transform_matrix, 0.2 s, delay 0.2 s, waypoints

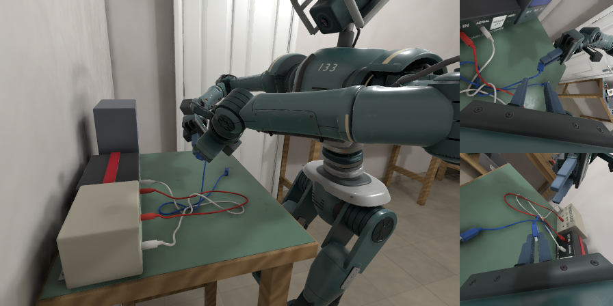R 411 -85 987, 17 88 -45, 57 29 77, 10. L 407 31 1035, 2 -79 -61, -75 -41 52, 33. Base. Camera 559 601 1238, -32 -89 -33, -95 32 5
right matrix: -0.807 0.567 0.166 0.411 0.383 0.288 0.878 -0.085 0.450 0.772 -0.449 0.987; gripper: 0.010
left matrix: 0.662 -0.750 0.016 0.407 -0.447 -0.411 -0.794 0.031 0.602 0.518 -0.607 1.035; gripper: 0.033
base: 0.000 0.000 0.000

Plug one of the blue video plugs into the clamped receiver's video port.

right matrix: -0.849 0.506 0.153 0.414 0.332 0.283 0.900 -0.086 0.412 0.815 -0.409 0.990; gripper: 0.000
left matrix: 0.687 -0.726 -0.010 0.407 -0.431 -0.397 -0.810 0.004 0.584 0.561 -0.586 1.028
